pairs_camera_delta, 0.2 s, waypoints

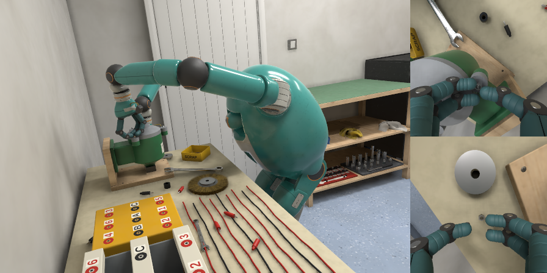R -248 81 1380, 12 95 30, -12 31 -94, 18, tips 0 -18 130, 12 17 130, -12 17 130. L -266 2 1110, 14 90 41, -61 41 -68, 2, tips 0 10 129, 12 -11 131, -12 -6 129. Base. Camera 1282, -12 -95 -29

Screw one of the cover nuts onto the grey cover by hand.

R: position x=+0 y=+0 z=+0 grip=+1 thumb thumb_x=+0 thumb_y=+0 thumb_z=+0 index index_x=+0 index_y=+0 index_z=+0 middle middle_x=+0 middle_y=+0 middle_z=+0 | L: position x=+2 y=+0 z=+2 rotation rx=+4.2 ry=+26.8 rz=+12.2 grip=-2 thumb thumb_x=+0 thumb_y=-5 thumb_z=-3 index index_x=+0 index_y=+6 index_z=-3 middle middle_x=+0 middle_y=+1 middle_z=-1 | base forward=+0 left=+0 turn_left=+0.0
